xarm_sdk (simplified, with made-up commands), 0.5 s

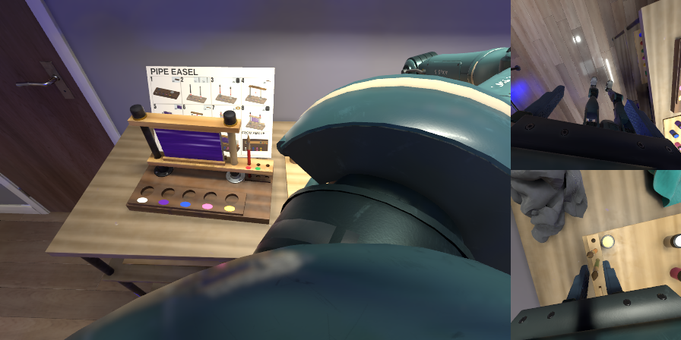R 3 -790 142, -23 -14 -96, -54 84 1, 26. L 376 180 337, 0 0 -100, 0 -100 0, 110. Base. Head -56 48. Camera 73 -65 593, 37 -55 -75, -83 -56 0
right.set_servo_cartesian([3.0, -789.6, 141.6, 179.7, -15.4, -147.3])
right.set_gripper_position(200)
left.set_servo_cartesian([376.1, 179.7, 336.6, 180.0, 0.0, 0.1])
left.set_gripper_position(850)
base.move(0.0, 0.0, 0.0)
head.move(-55.9, 48.2)

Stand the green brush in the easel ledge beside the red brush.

right.set_servo_cartesian([2.8, -789.9, 141.6, 179.7, -15.4, -147.3])
right.set_gripper_position(0)
left.set_servo_cartesian([376.1, 179.8, 336.4, 180.0, 0.0, 0.1])
base.move(0.1, 0.0, 0.0)
